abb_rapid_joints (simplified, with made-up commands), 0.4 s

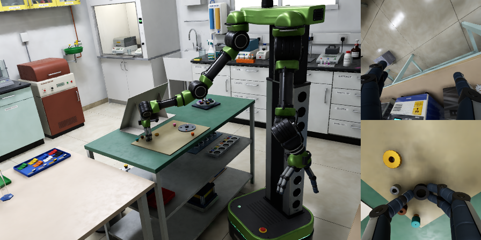R joints 8 39 46 -40 -85 -89, 675 -374 26, 0 0 -100, 10 99 0, 25, tips 0 -22 145, 12 21 147, -12 20 146. L joints 48 14 103 -37 -113 -69, 372 635 126, 25 28 -93, -95 23 -19, 126, tips 0 75 145, 12 -74 147, -12 -74 147. Torso joints 657. Base. Camera 1110 1389 848, -33 -87 -37, -92 39 -9
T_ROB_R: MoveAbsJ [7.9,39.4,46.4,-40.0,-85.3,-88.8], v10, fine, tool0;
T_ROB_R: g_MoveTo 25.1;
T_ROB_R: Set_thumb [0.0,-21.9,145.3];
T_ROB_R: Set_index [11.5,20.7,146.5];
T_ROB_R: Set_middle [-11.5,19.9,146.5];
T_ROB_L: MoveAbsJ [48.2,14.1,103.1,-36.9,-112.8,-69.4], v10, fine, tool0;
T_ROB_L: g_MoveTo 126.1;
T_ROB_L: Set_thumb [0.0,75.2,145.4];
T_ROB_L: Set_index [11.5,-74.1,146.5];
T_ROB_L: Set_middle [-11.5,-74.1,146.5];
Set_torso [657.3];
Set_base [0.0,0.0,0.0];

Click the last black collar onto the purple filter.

T_ROB_R: MoveAbsJ [7.9,39.3,46.8,-40.0,-85.6,-89.0], v10, fine, tool0;
T_ROB_R: g_MoveTo 8.5;
T_ROB_R: Set_thumb [0.0,-11.3,141.9];
T_ROB_R: Set_index [11.5,13.1,143.9];
T_ROB_R: Set_middle [-11.5,12.4,144.1];
Set_base [0.0,-0.1,0.0];
